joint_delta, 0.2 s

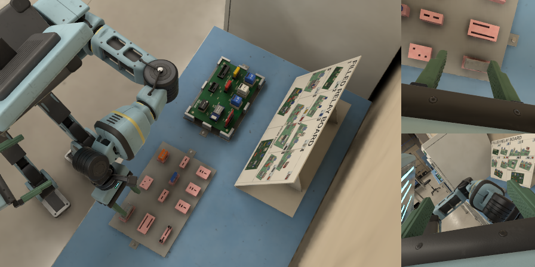R joints 104 31 -8 118 -76 75 24, 417 -125 402, 20 98 -7, 93 -21 -30, 110. L joints 127 10 -83 96 -110 101 95, 546 0 71, 41 10 -91, 23 -97 0, 62. Torso joints 317. Base. Camera 989 -194 1591, -26 29 -92, 74 68 0

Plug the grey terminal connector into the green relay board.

R501500499500500500500500 L497470494471489492499500 B500500500
